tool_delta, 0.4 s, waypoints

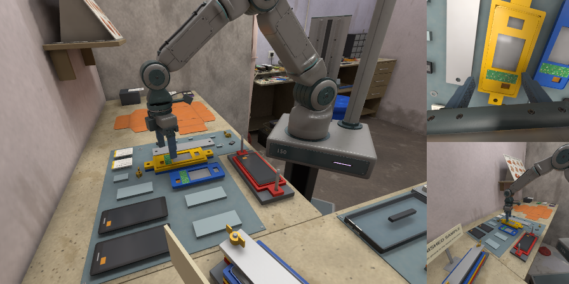R -157 317 559, 0 100 0, 58 0 -82, 78. Base. Camera 371, -2 47 88, 100 4 0

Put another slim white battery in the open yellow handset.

R428456495500500418500 B500500500
